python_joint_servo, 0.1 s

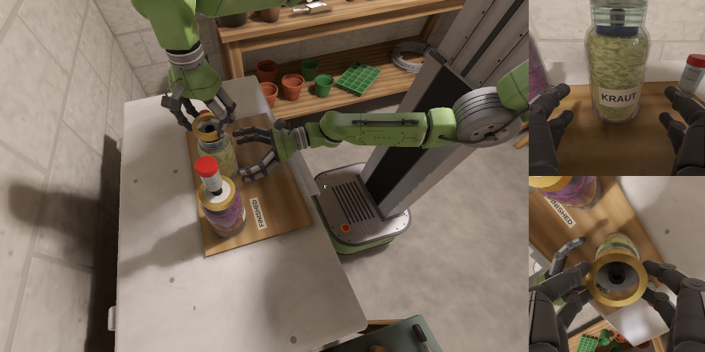R joints -21 50 33 17 137 123 -168, 649 23 202, 0 0 -100, 84 -55 0, 58, tips 19 -37 146, 18 37 146, -18 36 146, -18 -36 146. L joints -29 -18 27 70 87 26 -5, 589 28 68, 97 -10 -20, -11 -99 0, 112, tips 18 64 147, 18 -64 147, -18 -64 147, -18 64 147. Torso joints 799. Base. Camera 618 427 586, -12 -52 -85, -96 27 -3
right.servo_j([-0.370, 0.874, 0.570, 0.288, 2.398, 2.144, -2.933])
right.gripper.move(0.058)
right.move_thumb(0.019, -0.037, 0.146)
right.move_index(0.018, 0.037, 0.146)
right.move_middle(-0.018, 0.036, 0.146)
right.move_ring(-0.018, -0.036, 0.146)
left.servo_j([-0.500, -0.322, 0.470, 1.229, 1.519, 0.446, -0.093])
left.gripper.move(0.112)
left.move_thumb(0.018, 0.064, 0.147)
left.move_index(0.018, -0.064, 0.147)
left.move_middle(-0.018, -0.064, 0.147)
left.move_ring(-0.018, 0.064, 0.147)
torso.move(0.799)
base.move(0.000, 0.000, 0.000)

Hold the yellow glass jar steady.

right.gripper.move(0.044)
right.move_thumb(0.018, -0.020, 0.143)
right.move_index(0.018, 0.012, 0.140)
right.move_middle(-0.018, 0.010, 0.140)
right.move_ring(-0.018, -0.009, 0.140)
left.servo_j([-0.494, -0.310, 0.467, 1.219, 1.520, 0.439, -0.091])
left.gripper.move(0.110)
left.move_thumb(0.018, 0.061, 0.147)
left.move_index(0.018, -0.062, 0.147)
left.move_middle(-0.018, -0.062, 0.147)
left.move_ring(-0.018, 0.062, 0.147)
